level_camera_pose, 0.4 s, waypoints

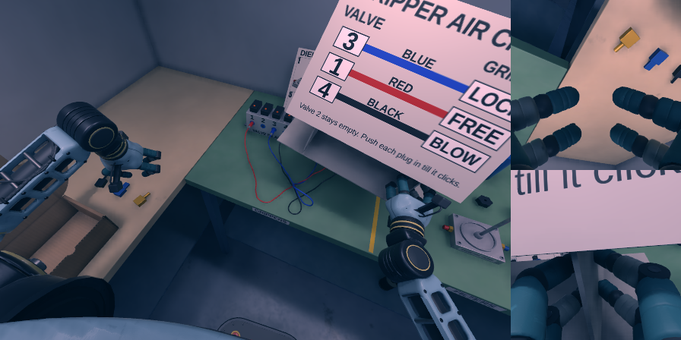R 381 452 325, 45 4 89, 86 26 -44, 0, tips 18 -9 130, 19 4 130, -19 7 131, -19 -5 131. L -308 475 373, -7 95 31, -99 -4 -11, 24, tips 19 20 109, 19 -20 109, -19 -20 109, -19 20 109. Base. Camera 663, 0 79 62, 100 0 0
R595613331545504589586526456000t500500500i500500500m500500500r500500500 L423619343493595531401496489024t500500500i500500500m500500500r500500500 B500500500

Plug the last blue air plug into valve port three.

R565632341538509592590521461000t500522487i500476484m500465475r500528481 Li500501500
